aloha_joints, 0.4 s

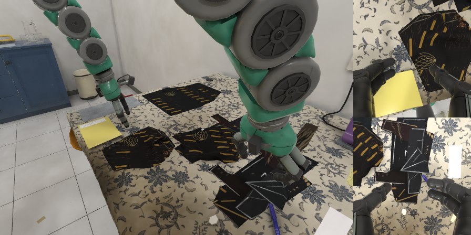R joints 4 16 9 16 2 17 53, 797 -344 879, 34 11 -93, 30 -95 -1, 62, tips 0 -46 145, 12 31 133, -12 34 136. L joints -11 9 -8 29 30 8 74, 592 70 830, 24 -6 -97, -17 -99 2, 61, tips 0 40 146, 12 -38 146, -12 -38 146. Camera 503 -536 1180, 37 77 -52, 90 -44 -1
[-0.189, 0.164, -0.132, 0.502, 0.526, 0.141, 1.289, 0.49, 0.000, 0.040, 0.146, 0.012, -0.038, 0.146, -0.012, -0.038, 0.146, 0.069, 0.287, 0.152, 0.272, 0.028, 0.291, 0.923, 0.49, 0.000, -0.046, 0.145, 0.012, 0.031, 0.133, -0.012, 0.034, 0.136]

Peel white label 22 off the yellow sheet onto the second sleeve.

[-0.193, 0.146, -0.215, 0.527, 0.654, 0.170, 1.512, 0.49, 0.000, 0.040, 0.146, 0.012, -0.039, 0.146, -0.012, -0.039, 0.146, 0.114, 0.295, 0.144, 0.254, 0.001, 0.307, 1.002, 0.24, 0.000, -0.029, 0.129, 0.012, 0.014, 0.131, -0.012, 0.016, 0.131]
